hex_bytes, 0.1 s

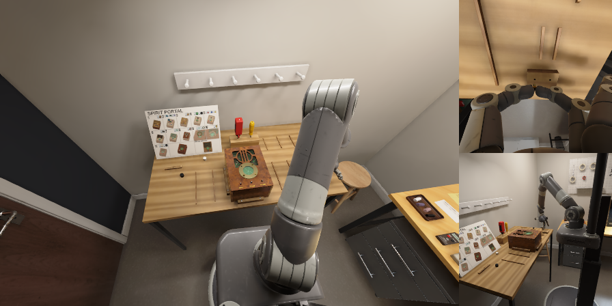R 484 769 462, 6 99 -12, 99 -4 15, 1, tips 0 -15 158, 30 124 157, 0 10 161, -30 115 165. Base. Head -5 50. Camera 822, 0 77 64, 100 0 0

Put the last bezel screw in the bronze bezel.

80477C758800800800FFF800800800800800800800800800800800800800800800800800
